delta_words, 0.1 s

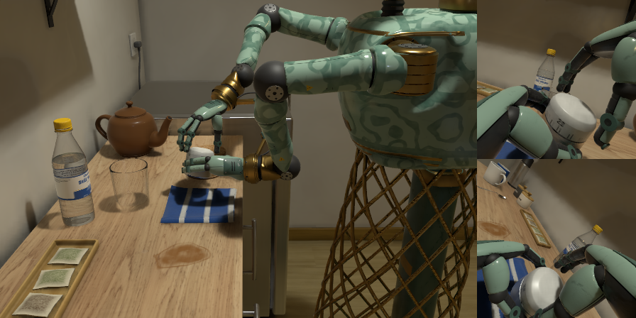R -86 350 905, -17 95 -27, -75 -30 -60, 74, tips 13 -4 105, 18 82 106, 3 84 105. L -92 390 891, -66 37 65, 75 29 59, 55, tips 13 -6 105, 17 -73 105, 3 -74 105. Camera 459, 0 39 92, 100 1 0

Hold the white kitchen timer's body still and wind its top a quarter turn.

R left 1 down 8 near 3 tipaway 0 close 9t500505500i500495500m500495500 L right 0 close 15t502467494i499522497m500512498
